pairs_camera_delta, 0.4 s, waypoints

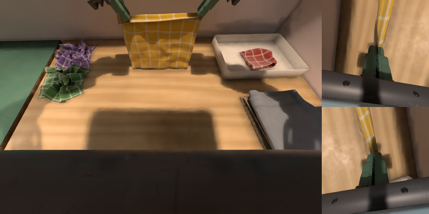R 118 -274 343, -36 13 92, -1 -99 14, 2. L -104 -267 349, 35 15 93, -1 99 -16, 2. Base. Head 0 62. Camera 1220, 0 -47 -88

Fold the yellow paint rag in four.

R: position x=+1 y=+51 z=+14 rotation rx=-1.1 ry=+0.4 rz=-0.3 | L: position x=-1 y=+52 z=+12 rotation rx=-1.0 ry=-0.4 rz=+0.2 grip=-2 | base forward=+0 left=+0 turn_left=+0.0
